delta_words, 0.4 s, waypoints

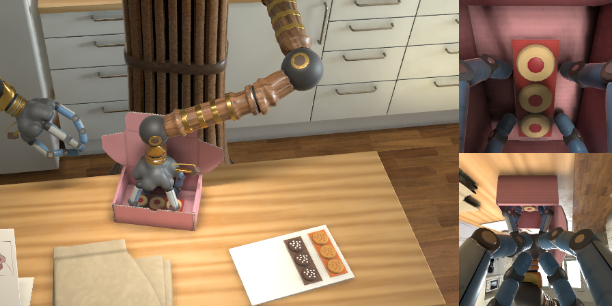R -358 1309 1299, 76 64 -7, 52 -54 66, 20, tips 0 -20 179, 20 -1 179, 1 20 179, -19 0 179. L -137 1487 1256, 0 100 -1, 63 -1 -77, 91, tips 0 55 179, 55 0 179, 0 -55 179, -55 0 179. Base. Camera 2365, 3 71 70, 100 -5 0

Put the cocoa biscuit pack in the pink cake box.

R up 1 away 1 tipaway 0 close 2t500500500i499500500m499499500r500500500 L up 20 away 1 tipaway 0 close 1t500499500i500500500m500500500r500500500 B500500500
